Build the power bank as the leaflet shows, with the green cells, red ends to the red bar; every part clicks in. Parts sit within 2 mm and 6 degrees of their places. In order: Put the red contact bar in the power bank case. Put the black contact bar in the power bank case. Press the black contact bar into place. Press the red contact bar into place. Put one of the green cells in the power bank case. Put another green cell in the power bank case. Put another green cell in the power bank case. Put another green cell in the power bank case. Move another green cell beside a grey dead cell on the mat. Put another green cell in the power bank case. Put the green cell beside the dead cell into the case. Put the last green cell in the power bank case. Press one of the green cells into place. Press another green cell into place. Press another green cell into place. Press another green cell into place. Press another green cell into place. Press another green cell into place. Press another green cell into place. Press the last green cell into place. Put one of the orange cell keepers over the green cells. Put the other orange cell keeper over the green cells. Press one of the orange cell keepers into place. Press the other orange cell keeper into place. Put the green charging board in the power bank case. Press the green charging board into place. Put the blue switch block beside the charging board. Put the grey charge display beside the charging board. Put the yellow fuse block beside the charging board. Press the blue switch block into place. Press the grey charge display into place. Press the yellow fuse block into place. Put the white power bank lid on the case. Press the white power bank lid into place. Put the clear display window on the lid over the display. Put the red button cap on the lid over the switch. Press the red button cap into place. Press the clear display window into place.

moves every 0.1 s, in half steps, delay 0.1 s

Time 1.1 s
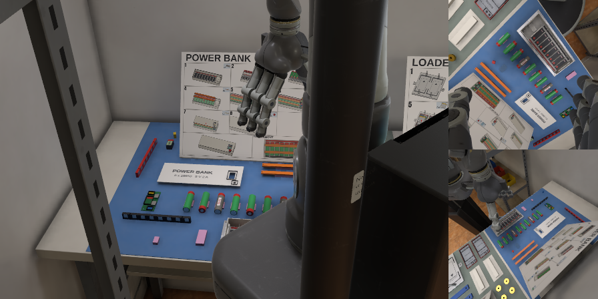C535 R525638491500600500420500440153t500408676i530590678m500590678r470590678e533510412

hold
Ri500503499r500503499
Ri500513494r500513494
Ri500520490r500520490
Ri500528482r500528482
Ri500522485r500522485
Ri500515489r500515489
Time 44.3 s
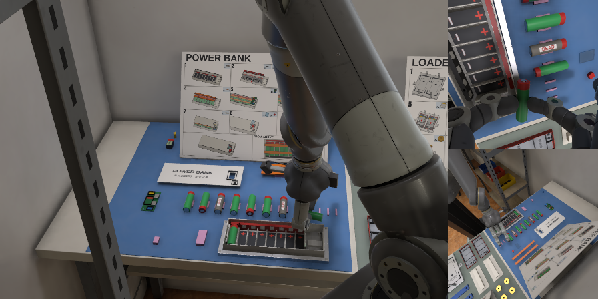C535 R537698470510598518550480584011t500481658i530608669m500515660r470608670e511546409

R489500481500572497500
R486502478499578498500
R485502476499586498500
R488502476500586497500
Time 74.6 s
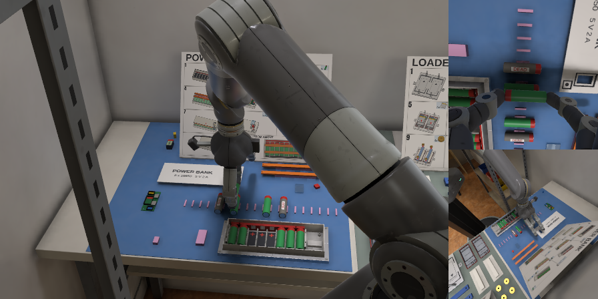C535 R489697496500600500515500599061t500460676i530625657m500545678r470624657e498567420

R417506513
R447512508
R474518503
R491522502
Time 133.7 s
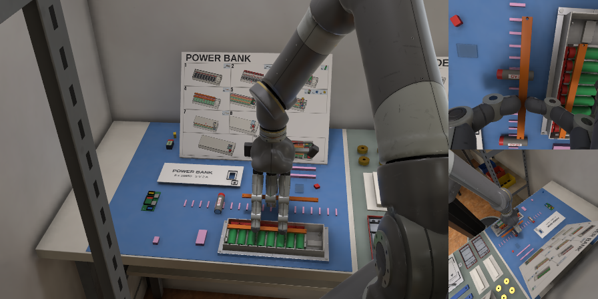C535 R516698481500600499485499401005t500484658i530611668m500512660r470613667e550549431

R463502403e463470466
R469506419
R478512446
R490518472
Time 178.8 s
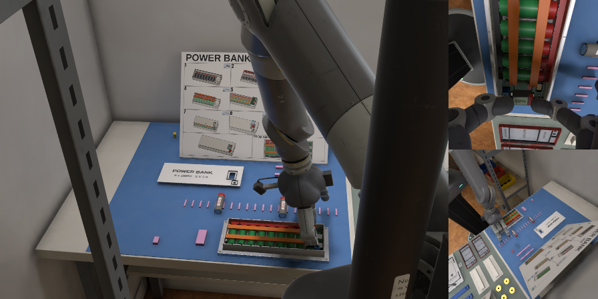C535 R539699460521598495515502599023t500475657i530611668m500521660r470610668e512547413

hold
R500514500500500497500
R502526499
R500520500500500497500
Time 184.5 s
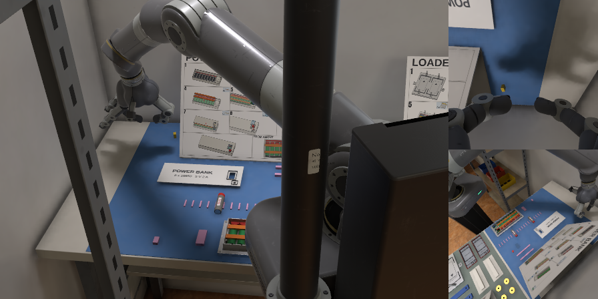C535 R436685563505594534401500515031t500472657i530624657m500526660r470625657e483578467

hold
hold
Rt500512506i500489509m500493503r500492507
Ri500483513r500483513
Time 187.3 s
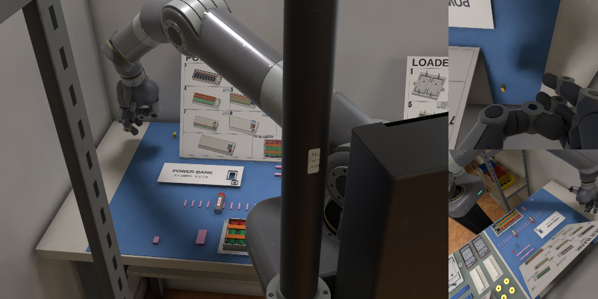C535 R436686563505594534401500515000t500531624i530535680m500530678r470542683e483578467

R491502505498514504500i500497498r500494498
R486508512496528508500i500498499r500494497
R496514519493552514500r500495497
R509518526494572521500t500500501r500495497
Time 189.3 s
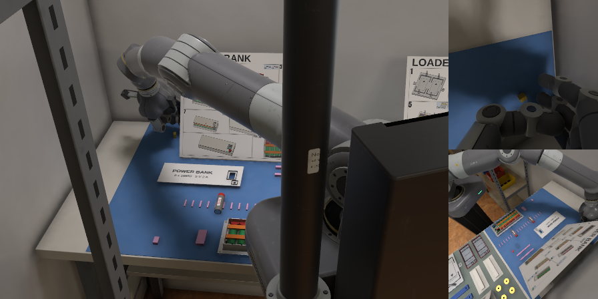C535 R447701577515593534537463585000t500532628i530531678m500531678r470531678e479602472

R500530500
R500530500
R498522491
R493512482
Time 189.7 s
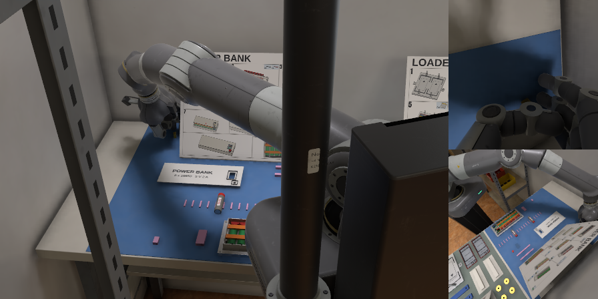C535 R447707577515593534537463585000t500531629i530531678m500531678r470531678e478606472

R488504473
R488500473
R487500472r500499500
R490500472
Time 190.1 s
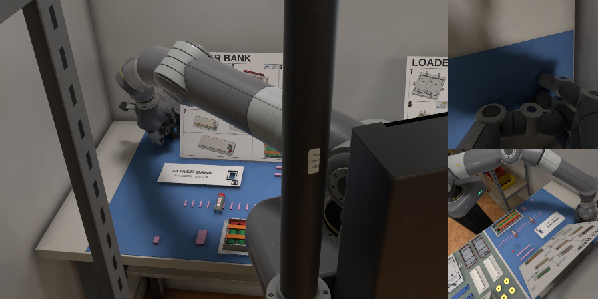C535 R444708572515593534537463585000t500532628i530531678m500531678r470531678e475603468

R488500471
R487500472r500498500
R488500473
R488500473
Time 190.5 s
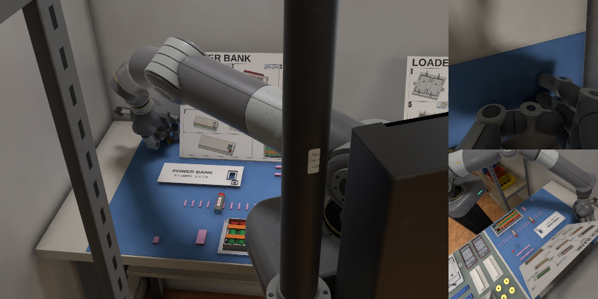C535 R441708566515593534537463585000t500531629i530531678m500531678r470531678e472599463

R488500473r500498499
R487500472
R490500472r500498499
R490500472
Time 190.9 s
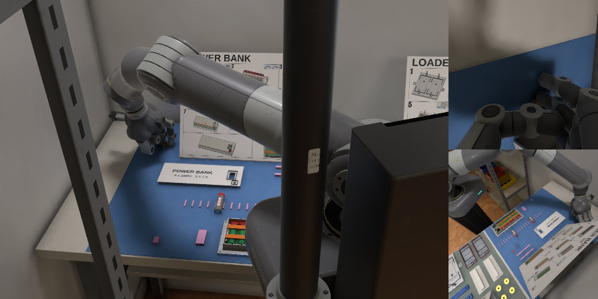C535 R439708560515593534537463585000t500531628i530531678m500531678r470530678e470597459

R491500476r500500501
R492500481r500501501
R496498493r500501501
R503494503
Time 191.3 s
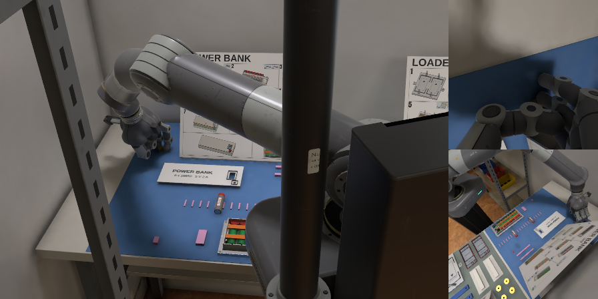C535 R436708555515593534537463585000t500532629i530531678m500531678r470531678e468595456

R504484507
R502474506
R503466503
R501466502r500499499
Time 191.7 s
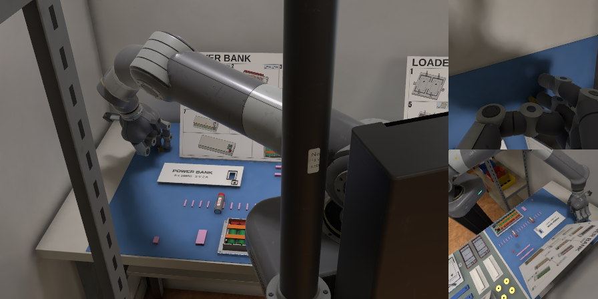C535 R437704556515593534537463585000t500531628i530531678m500531678r470531679e469592456

R500480500
R500494500
hold
hold
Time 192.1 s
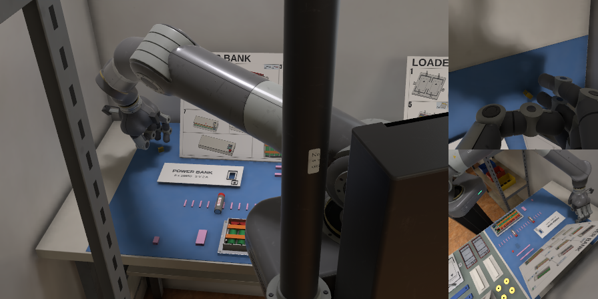C535 R437700556515593534537463585000t500532629i530531678m500531678r470530678e469590456

R489488499499488498500
R479478497493472495500
R483474489488448492500
R492478481483428489500
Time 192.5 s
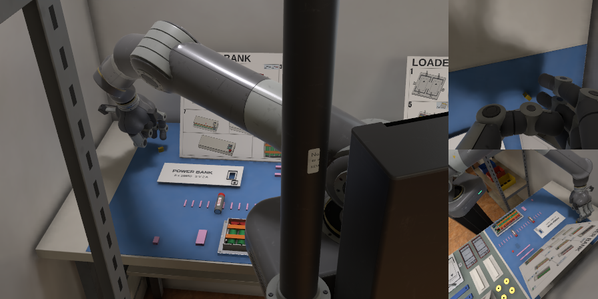C535 R434697555512594533522465591000t500531629i530531678m500531678r470530678e472586457

R496476477481416484500e530456517
R499478477483414480500e529464515
R498480476486414478500
R498480476489414475500
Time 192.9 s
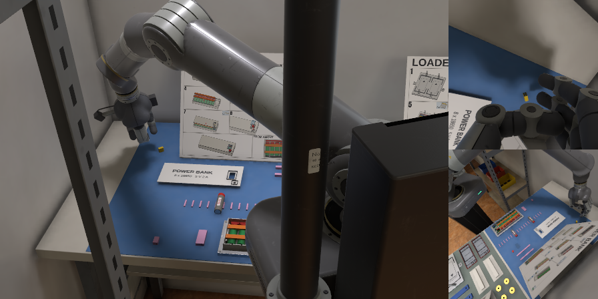C535 R433693550506596526459478588000t500532628i530531678m500531678r470530678e478577460

R497480474497414474500
R498482476501418476500
R498482476503426476500
R500484482504438481500
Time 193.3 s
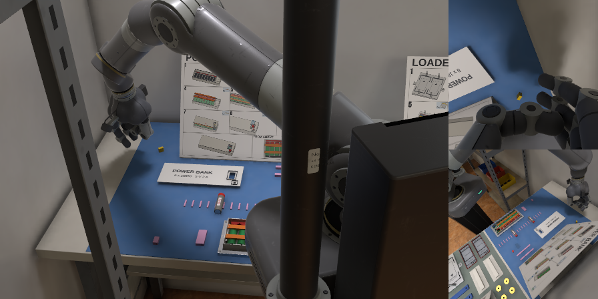C535 R432688545507596529411493545000t500531629i530531678m500531678r470530678e481570458

R498490486505456488500
R501494492505472493500
R499498496502486496500
R499498498
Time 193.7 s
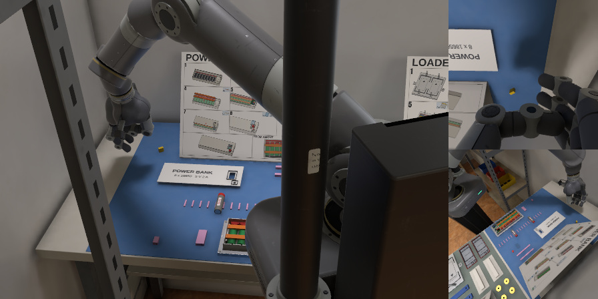C535 R432686542505594534401500515000t500531628i530531678m500531678r470530678e482566456

hold
hold
Rt500487512i500538504m500496489r500538504
Rt500453527i500585486m500497485r500586486
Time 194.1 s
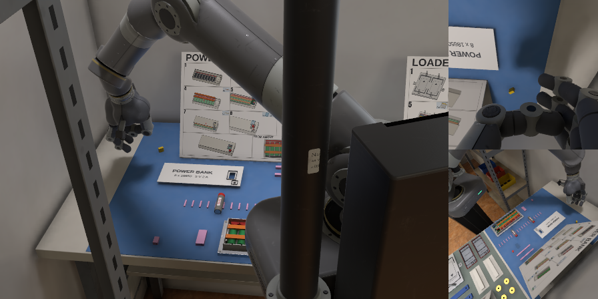C535 R432686542505594534401500515000t500530630i530537680m500529676r470536680e482566456

Rt500444527i500581483r500581483
Rt500455518m500499491
Rt500472509r500520488
Rt500486504i500512491r500511492
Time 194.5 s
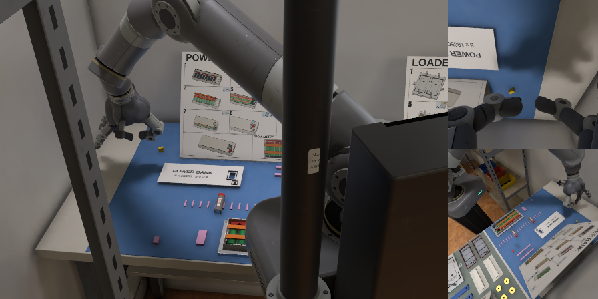C535 R432686542505594534401500515023t500480656i530616664m500526661r470617663e482566456

Rr500508493
Rr500504496
Rt500498500r500504496
hold
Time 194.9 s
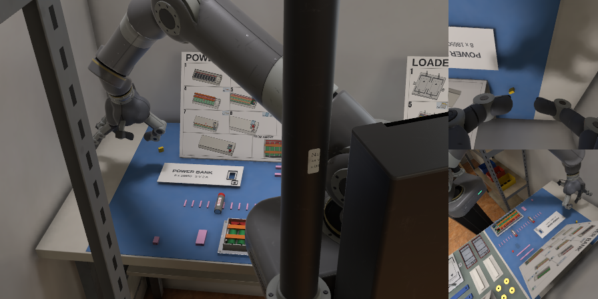C535 R432686542505594534401500515029t500473658i530624657m500525660r470621661e482566456

R503500503500502500500t500505500m500496500r500504496
R504508515503516500500m500490500
R510518531507534502500t500505500m500495500
R517532548510556499500t500503500m500495500
R523540564513570497500t500502500m500497500
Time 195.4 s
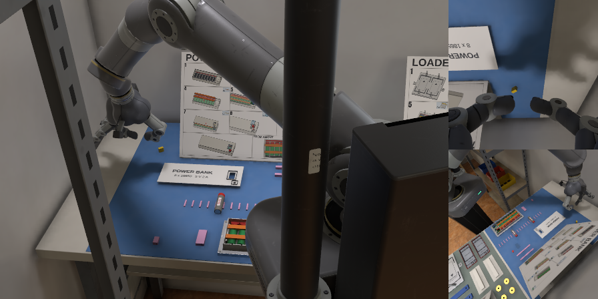C535 R434689547511593535406499534018t500477658i530625657m500519660r470620661e477575457

R523540562513568497500t500503500
R523534552513558497500t500504500
R525526536510542497500t500499500
R524522519506524498500t500500499i500498502m500498499r500504497
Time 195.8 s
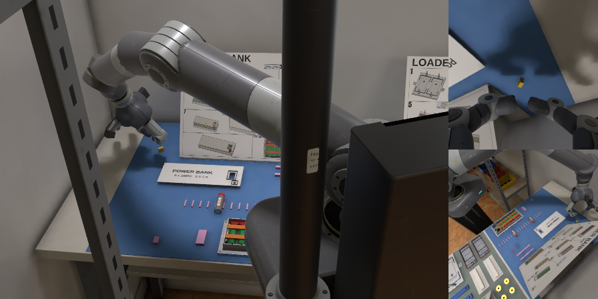C535 R440697559531589533433496574013t500480658i530625657m500516660r470620662e473599464

R519512507503510497500t500502500i500501500m500499500r500505495
Rt500501500i500499501r500504497
Rt500501500i500497503m500499500r500501499
R500500500t500502500i500499500m500501500r500502498
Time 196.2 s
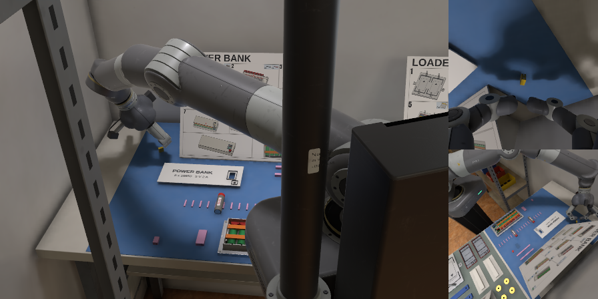C535 R443699561535588532439496579011t500481658i530624658m500515660r470623658e473601465

Ri500503497r500501499
R497506500500504500500m500501500
R492518496500512500500
R490528495500514500500i500505496
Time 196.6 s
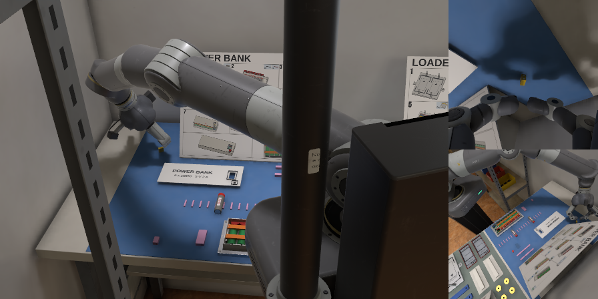C535 R442700560536588531441496580010t500482658i530621660m500516660r470624657e473605466

R492528496501512502500
R495524497501510502500i500503497
R499518498
R500514500500502500500
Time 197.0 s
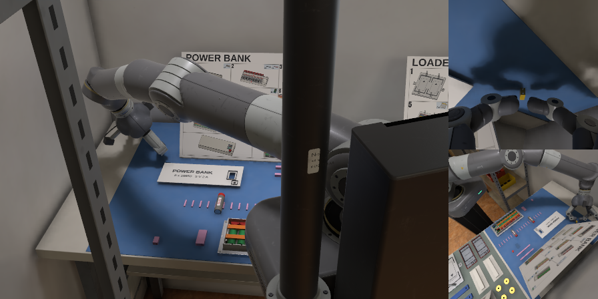C535 R441706559538588528448495585010t500482658i530625657m500516660r470624657e474613468

hold
hold
hold
hold
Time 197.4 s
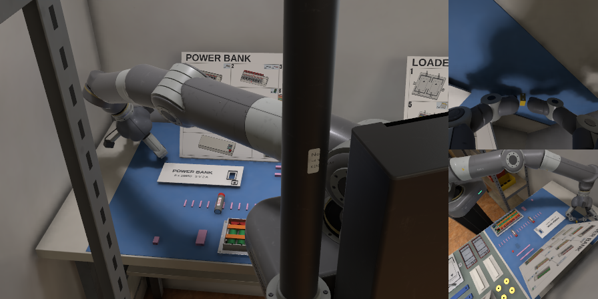C535 R441707559538588528448495585010t500482658i530625656m500516660r470624657e474615468

Rt500505500m500495500
hold
Rm500495500
Rt500504500m500495500
Rt500504500m500495500
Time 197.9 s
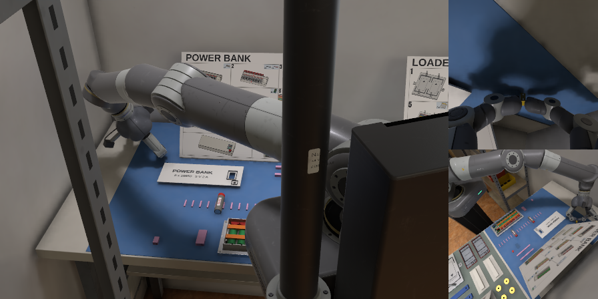C535 R441707559538588528448495585001t500487658i530625656m500511660r470624657e474615468

Rt500500499i500499501m500499499r500499501
Ri500496503m500499498r500497503
Ri500495504r500496504
Ri500495504r500496504
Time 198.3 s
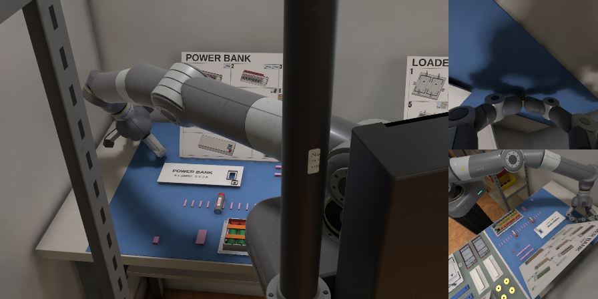C535 R441707559538588528448495585001t500486658i530623658m500511660r470623658e474615468

Ri500497503r500498501
Rm500499500
R500496500i500498502r500500499
R500490500r500498501
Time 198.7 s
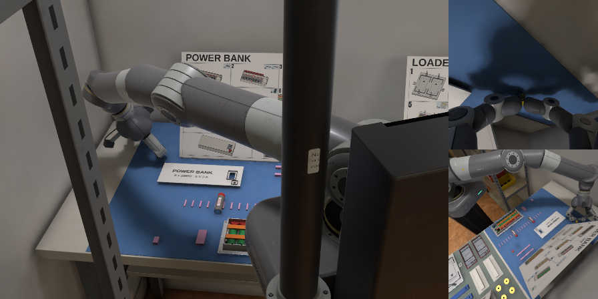C535 R441707559538588528448495585001t500486658i530619662m500511660r470620661e474614468

R500484500r500498502
R500480500
R498474491495496504500
R493466477492490512500
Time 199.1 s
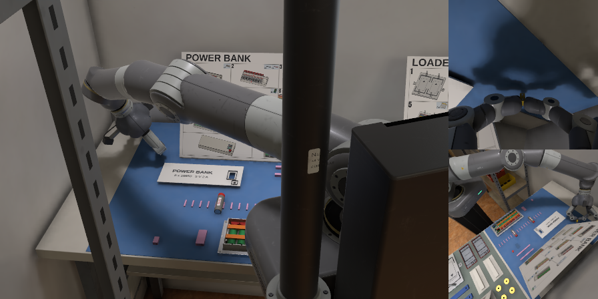C535 R440704559537588528448495585001t500486658i530618662m500511660r470618662e474609467

R492464462489484517500
R501478452484480521500
R510492447481480521500
R516496447481480521500
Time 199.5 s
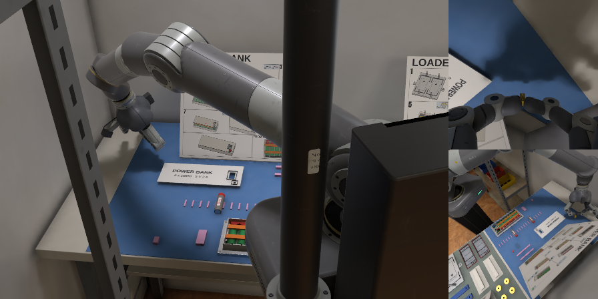C535 R439698550521595523438495578001t500486657i530618663m500511660r470618662e477585463

R518498438477476525500
R524500417466466531500
R530500402456460535500e604432549
R529498397450458534500
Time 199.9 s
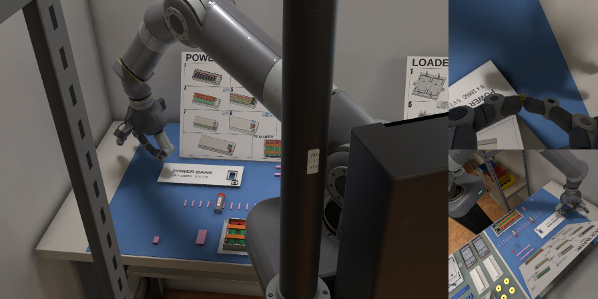C535 R443698533498600504422496562001t500486657i530618663m500511660r470618663e494567469

R526500397446456530500
R524502398445456525500
R524506404444458521500
R522510414449464514500
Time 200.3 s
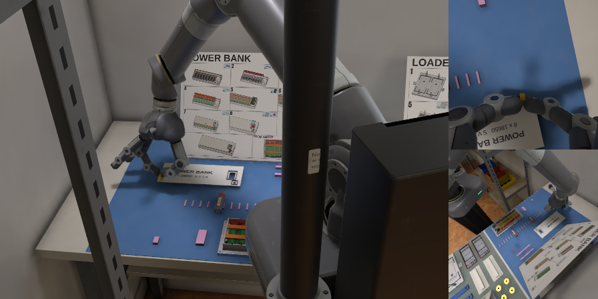C535 R449698509483592464406496534001t500486657i530618663m500511660r470618663e510569482

R515516435460472508500
R509524461475484505500
R506524485488494502500
R503514497
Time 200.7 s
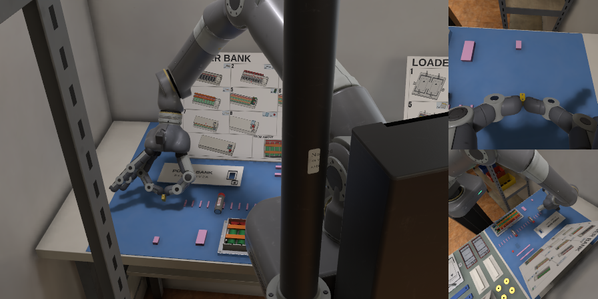C535 R451701497487579441402497518001t500486657i530618663m500511660r470618663e511579487

R500504500497500500500
hold
hold
R503508500495504504500
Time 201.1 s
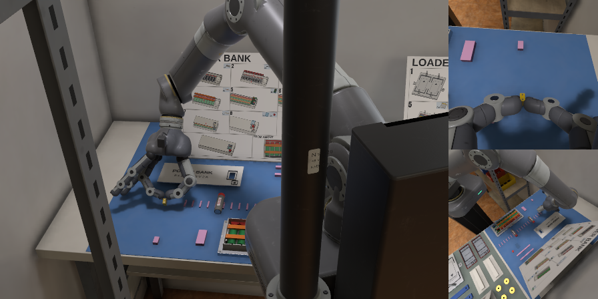C535 R451702497487578439402497517001t500486657i530618663m500511660r470618663e511580488

R504516499492508509500
R503518500494508508500
R503514500497504505500
hold
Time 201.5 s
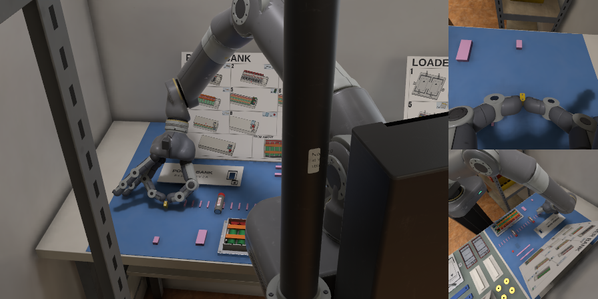C535 R452705497480575437403493522001t500486657i530618663m500511660r470618663e515584491

R500502500
Rm500498499
hold
Rm500499499
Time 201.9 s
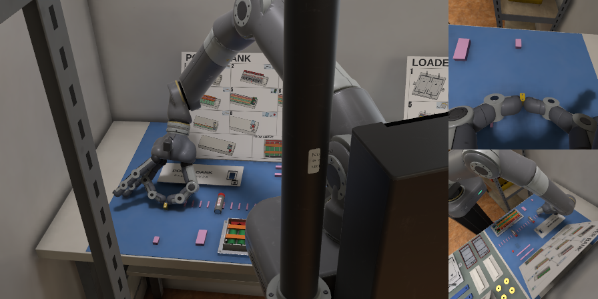C535 R452706496480575437403492522001t500486658i530618663m500510660r470618663e515584491

Rm500499500
R500500500503500500500t500499500m500501500
R500498500t500498500m500503500
R502496499498500501500
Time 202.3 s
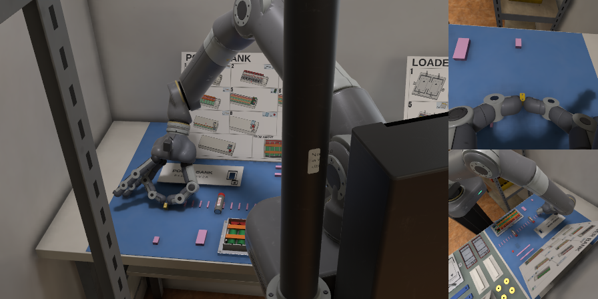C535 R452706497480575438403492522002t500486657i530618663m500511660r470618663e515583491

R500492500497500500500i500503498r500503498
R501486502i500505496r500505496
R500480500i500505496m500501500r500505496
R500476500504500499500i500503497r500503497
